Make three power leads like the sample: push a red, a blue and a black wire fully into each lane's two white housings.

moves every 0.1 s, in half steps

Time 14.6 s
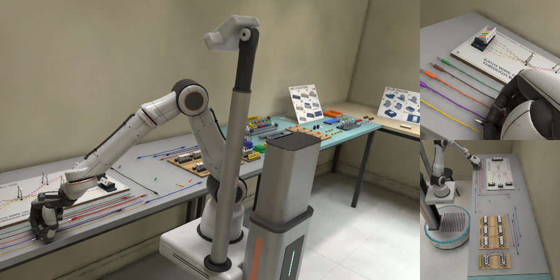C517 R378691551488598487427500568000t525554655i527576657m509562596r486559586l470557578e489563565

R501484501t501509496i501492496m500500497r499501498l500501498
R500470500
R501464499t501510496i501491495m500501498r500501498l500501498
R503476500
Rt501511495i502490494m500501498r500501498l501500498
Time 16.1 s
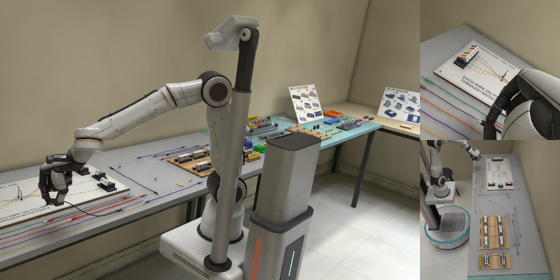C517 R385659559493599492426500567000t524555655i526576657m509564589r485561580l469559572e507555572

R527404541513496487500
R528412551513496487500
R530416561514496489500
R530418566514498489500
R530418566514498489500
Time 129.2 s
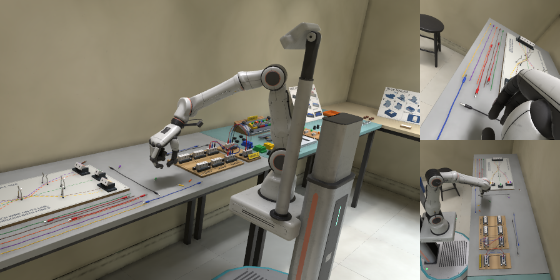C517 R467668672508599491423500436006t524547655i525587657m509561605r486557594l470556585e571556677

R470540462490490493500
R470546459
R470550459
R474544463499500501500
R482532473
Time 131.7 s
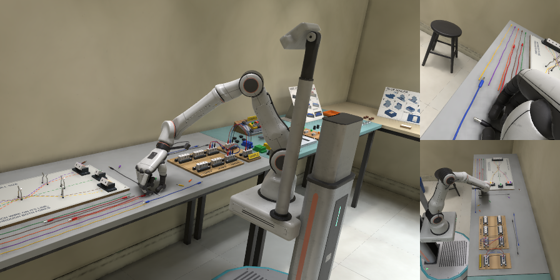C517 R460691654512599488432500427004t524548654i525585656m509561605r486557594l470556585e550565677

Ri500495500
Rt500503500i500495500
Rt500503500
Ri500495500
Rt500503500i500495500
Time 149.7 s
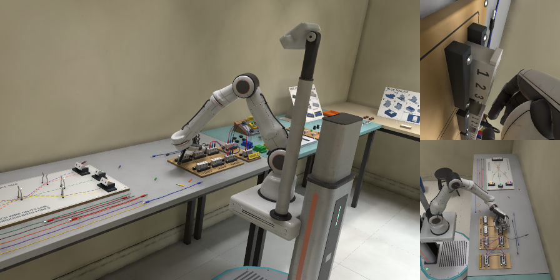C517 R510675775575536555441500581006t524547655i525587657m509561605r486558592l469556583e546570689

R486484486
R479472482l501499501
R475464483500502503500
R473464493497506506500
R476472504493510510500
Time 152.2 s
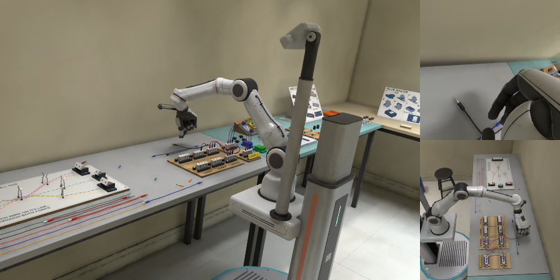C517 R483674808511599498519500598006t524547655i525587657m509561605r486557594l470555584e548579711

R492520525509522528500
R494524523509522528500
R494526520510520527500
R497526517509516523500
R496520513506510514500
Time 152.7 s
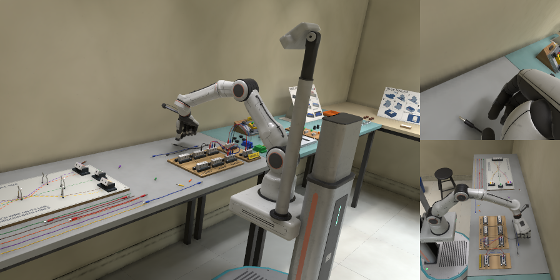C517 R479681815487599505537500593006t524547655i525587657m509561605r486557594l470555584e549579713

R497514508503506508500
hold
R503500500
hold
hold
R499504501
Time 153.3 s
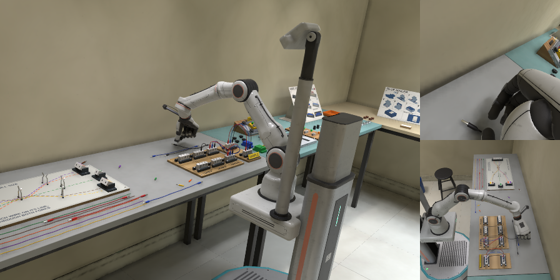C517 R478683817484598507539500592006t524547655i525587657m509561605r486557594l470555584e549580714

R494512503
R489524506501502499500
R484530507501504499500
R486530506
R492524503
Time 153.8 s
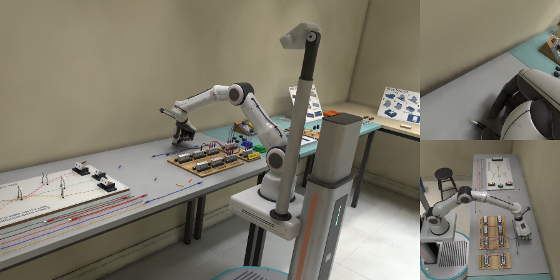C517 R475689818485599507541500591006t524547655i525587657m509561605r486557594l470555584e545586716

R496514501
R499506501
R501504499
hold
Rt501500501
hold
Rt501502500i500497500
Rt500504500i500495500
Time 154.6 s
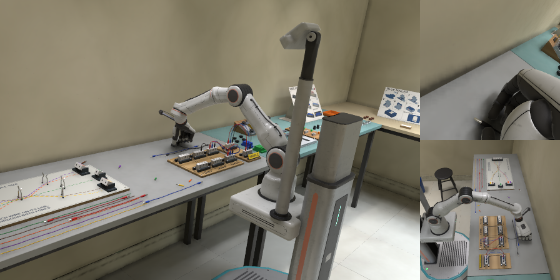C517 R474691819484598508541499591005t524548654i525586656m509561605r486557594l470555584e544587717

R501502499
Ri501495500
R501502499t500503500i501495500
hold
Rt500503501i500496501
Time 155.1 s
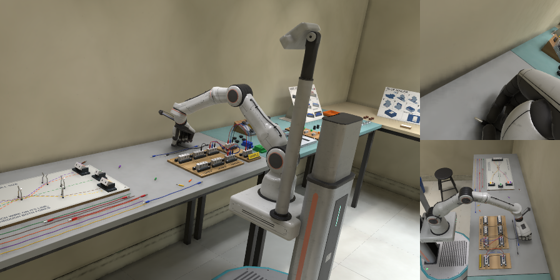C517 R474691819484598508541499591000t524553654i527578656m509561605r486557594l470555584e544587717

Rt500498501i500496501
Rt500501500i500498499
Rt500502498m500500498r500500497l500501498
Rt501505498i501497498m500500496r500501496l500501497
Rl501501497
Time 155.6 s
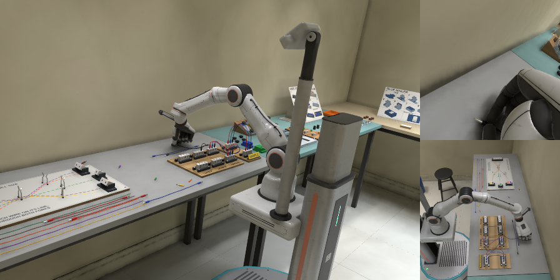C517 R474691819484598508541499591000t524553654i527577656m509562603r486557591l469556583e544587717

Rm500500497r500501497l501500498
Rm500500498l501500498
Rt500503499
hold
R501500499
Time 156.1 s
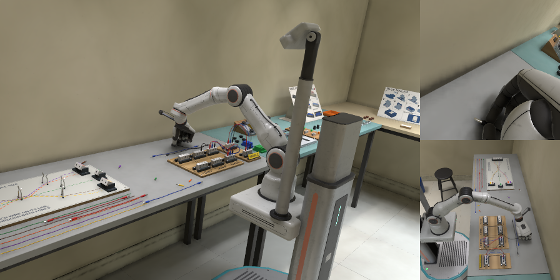C517 R474691819484598508541499591000t525554654i527576656m509562600r486558588l470556580e544587717

R501494499
R503484500
R503472500
R501464499t501504499i500496498m500501499r500500499l500500499
R501474499m500501497r500501497l500501498
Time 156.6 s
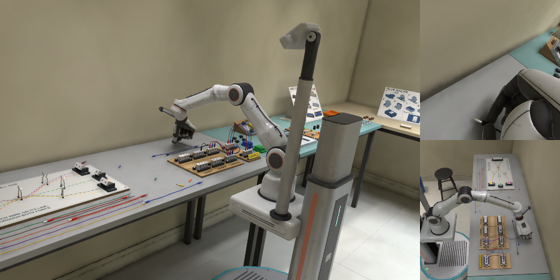C517 R474686819484598508541499591000t525554654i527576656m509562599r486558588l470556579e545585716

Rt501505498i501495497m500500496r500501496l500501497
Rt501506497i501494497m500500496r500501496l501501497
Rt501505498m500500496r500501496l501501497
R501496499m500500496r499501496l500501497
R506486494499500499500m500500496l500501497
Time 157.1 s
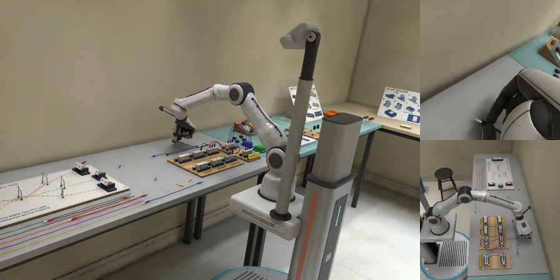C517 R475685819485599507541500591000t525554654i526576656m510562593r486559582l469558574e545585716

R508474489499498496500m500501496r499501497
R514456480497492489500
R518444473494484483500
R520436472491480477500t501506497m500501499r500502499l500501499
R521436470490480473500t501508496i502493496
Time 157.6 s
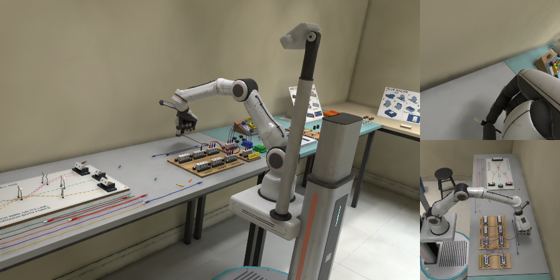C517 R479672812498600502530499595000t525554654i526576657m510564589r486561580l469560573e549579712

R521438467491478472500t501509496i502492496
R523444463491478472500t501510495i502491495
R527458453493478470500t501511495i501489494
R528470446496478470500t501512494i501488493
R530478439499478470500i502488493
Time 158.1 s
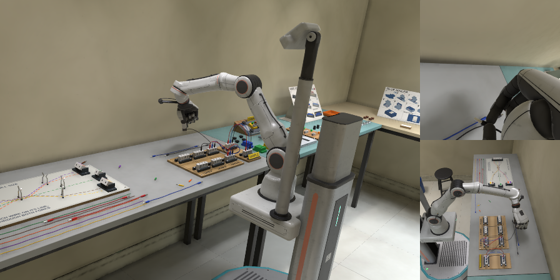C517 R487661800524597499509499600000t524554654i526576657m510564589r486561579l469560572e551573705

R531480435497478469500
R534482432499480467500
R532482433500480469500
R532482431500478469500
R532482433501478470500
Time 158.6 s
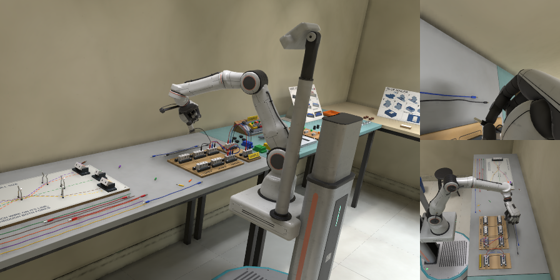C517 R497655782550586507489499599000t525555654i527576657m510564589r486561579l469560572e556566695

R534482432504478470500
R534482432506478469500
R535484431506480469500
R535484431506480469500
R535484431507478470500
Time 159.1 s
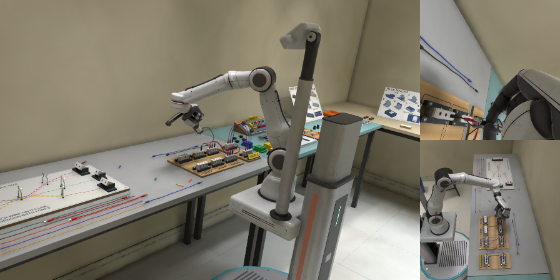C517 R506650765568569524468498595000t525555654i527576657m510564589r486561579l469560572e562560684

R537486435508478472500
R544496445508480472500
R552506456511480472500
R562518472513480473500
R568528483514480475500
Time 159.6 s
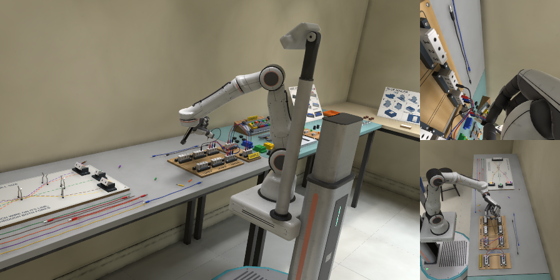C517 R520650754575547546449499586000t525555654i527576657m510564589r486561579l469560572e571556676

R571536491511484477500
R568538494508488483500
R552542498503494492500
R535548501500498497500
R521552504t501510495i501490494
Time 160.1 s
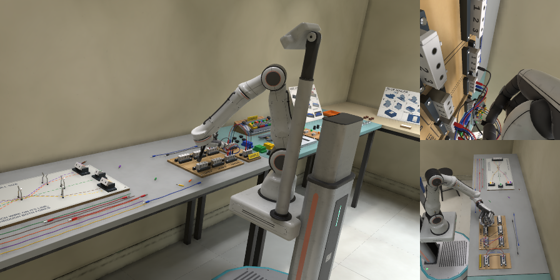C517 R533662754576536555441500581000t525554654i527576657m510564589r486561579l469560572e572556675

R513548504t501507497i501494497
R507536504t501508496i501493496
R504524504500500500500t501507497i501494497
R501510501t501506497
Rt501505497i501495497
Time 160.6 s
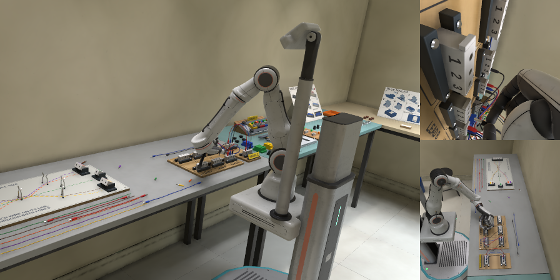C517 R534669754576536555442500581000t524554654i526576657m510564589r486561579l469560572e566558677

hold
R503500500
hold
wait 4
R503506503
R504512504
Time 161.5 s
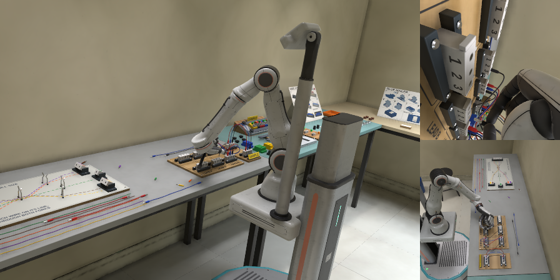C517 R534669755576536555442500581000t524554654i526576657m510564589r486561579l469560572e565558677

R504512501
R503508500
R501506499
R501506501
hold
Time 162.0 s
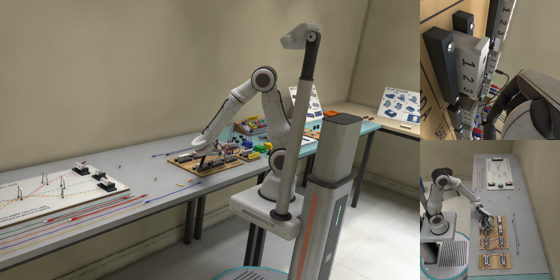C517 R535672755576536555442500581000t524554654i526576657m510564589r486561579l469560572e563559678

hold
hold
R499502496
R497506494t501509496i501492496m500500501l501499501
R497510494t502511495i502490495l501499500
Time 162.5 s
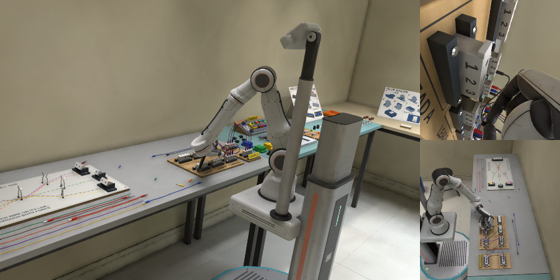C517 R534673754576536555441500581000t524554654i526576657m510564589r486561579l469560572e562559678

R500514497t503514493i503488493
R503512497t503516492i503485491
R504508499t504518490i503483489
R504506499t504520489i502480487m500500499
R504508499t506522488i503478485
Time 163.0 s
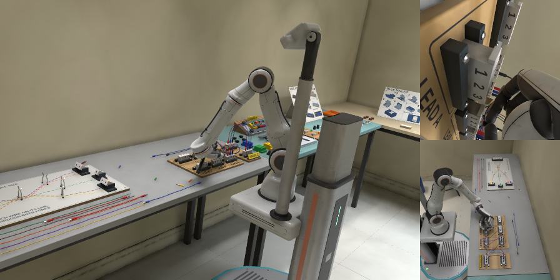C517 R534675754576536555442500581000t522555654i527576657m510564590r486561579l469559572e560560679

R503510497t507522487i505478485
R503512497
R504516499t507522487
R504516499
R504514499
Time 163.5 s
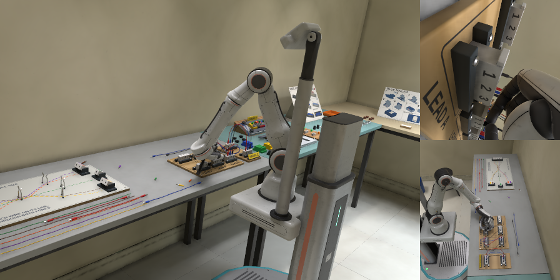C517 R534677754576536555442499581000t521556654i526576657m510564589r486561579l469559572e559561679

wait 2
R504506499
R503502500
R503498500
R501496501
R501496501
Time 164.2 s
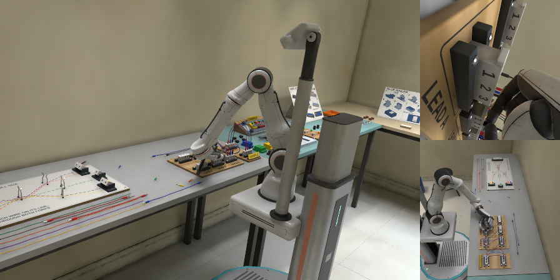C517 R534676754576536555442500581000t522555654i526576657m510564589r486561579l469559572e559561679

Rt505521488i505479486
hold
Rt505522487i505478485
R503498500
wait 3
Rt504519489i504481487
R500498500t502508496i502492495
R499498499t500499500i499500500
Ri500501500
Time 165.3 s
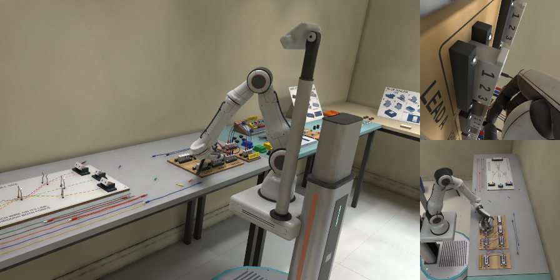C517 R534676754576536555442500581000t523555654i527576657m510564589r486561579l469559572e559561679

Rt500498500i499502500
R503498500t500498500i500503500
Rt500495500i499505500m500500501r500500501l500500501
Rt501493500i499509499m500499507r500500504l500499502
Rt501495500m499499508r500497508l501497507
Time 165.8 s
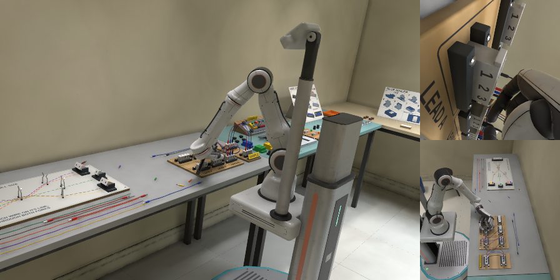C517 R534676754576536555442500581002t523549654i525582657m510564591r486561581l468559573e559561679

Rm499499508r500495507l501498505
Ri500501500m500499505r500497508l501498508
Rt501500500m500500503r500499507
Rm500500503r500501505l501499505
R499498499m500500503r500500503
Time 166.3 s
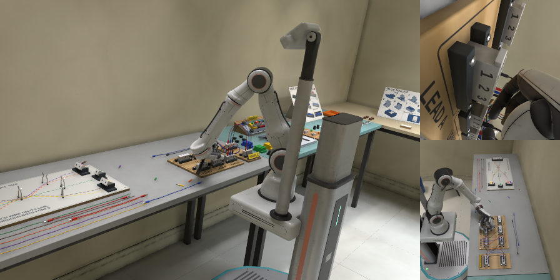C517 R534676754576536555442500581007t524547654i525587656m509562599r486557593l469555583e559561679

R496496496m500500503
R490490490m500500503
R483484486m500500503
R476472482m500500503
R470462476499500501500
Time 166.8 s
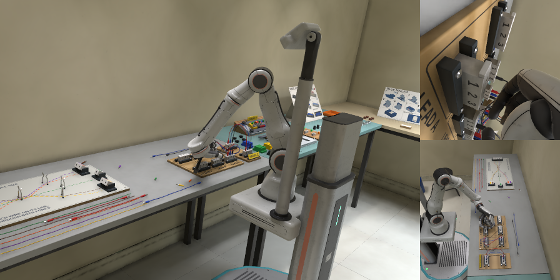C517 R530673751576536555441500581006t524547654i525587656m509562604r486557594l470555584e560560677

R465464459496500507500
R459476442490498513500
R455488427484496518500
R452500415482496524500
R450504411479496527500
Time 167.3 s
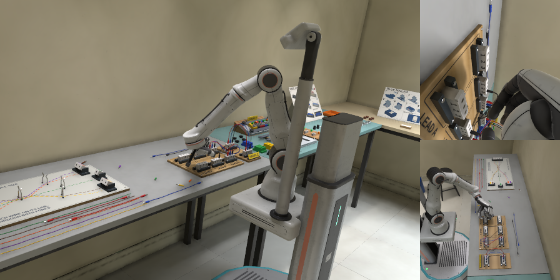C517 R517668734568551553439500579006t524547654i525587656m509562605r486557594l470555584e568557671

R450506411476496527500
R452504410476496527500
R450502408476496527500
R450500408475496528500
R450502411473496527500
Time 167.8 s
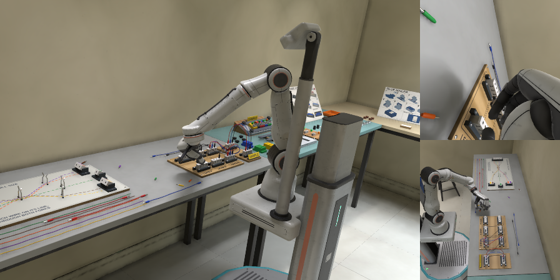C517 R503671709550575544435499576006t524547654i525587656m509562605r486557594l470555584e575555667

R449502410473496527500
R449502410475496526500
R450502408475496526500
R450502411473496527500
R452502412473494527500
